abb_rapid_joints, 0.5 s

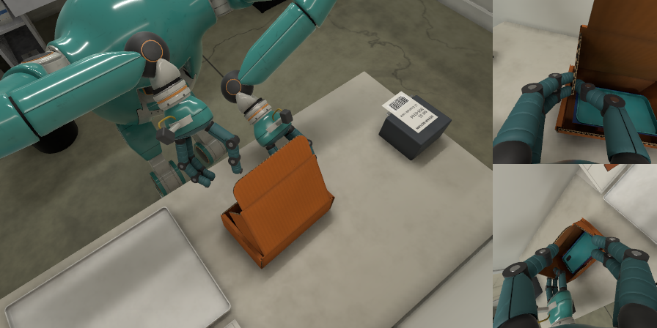R joints 151 66 -84 126 -102 87 52, 522 -87 233, 69 0 -72, -54 -66 -52, 48, tips 0 -33 146, 12 32 147, -12 32 146. L joints 147 53 -114 131 -143 85 41, 576 90 109, 89 6 -46, 11 -99 8, 0, tips 0 5 145, 12 -8 146, -12 -10 146. Torso joints 296. Base. Camera 814 -232 794, -42 29 -86, 64 77 -5
T_ROB_R: MoveAbsJ [150.8,66.4,-83.9,126.3,-101.6,87.2,52.0], vmax, fine, tool0;
T_ROB_R: g_MoveTo 48.3;
T_ROB_R: Set_thumb [0.0,-33.0,145.9];
T_ROB_R: Set_index [11.5,32.3,146.7];
T_ROB_R: Set_middle [-11.5,32.4,146.4];
T_ROB_L: MoveAbsJ [146.7,53.2,-114.2,131.2,-142.8,85.3,40.9], vmax, fine, tool0;
T_ROB_L: g_MoveTo 0.0;
T_ROB_L: Set_thumb [0.0,5.0,144.8];
T_ROB_L: Set_index [11.5,-8.0,145.8];
T_ROB_L: Set_middle [-11.5,-9.9,145.7];
Set_torso [295.8];
Set_base [0.0,0.0,0.0];

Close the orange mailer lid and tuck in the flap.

T_ROB_R: MoveAbsJ [152.0,60.2,-79.9,116.3,-101.7,88.0,68.9], vmax, fine, tool0;
T_ROB_R: g_MoveTo 48.6;
T_ROB_R: Set_thumb [0.0,-33.2,145.9];
T_ROB_R: Set_index [11.5,31.8,146.3];
T_ROB_R: Set_middle [-11.5,32.0,146.3];
T_ROB_L: MoveAbsJ [146.6,53.3,-114.3,130.9,-142.5,84.6,40.5], vmax, fine, tool0;
T_ROB_L: Set_thumb [0.0,-16.2,132.7];
T_ROB_L: Set_index [11.5,11.0,135.8];
T_ROB_L: Set_middle [-11.5,9.4,136.2];
Set_base [0.0,0.1,0.0];
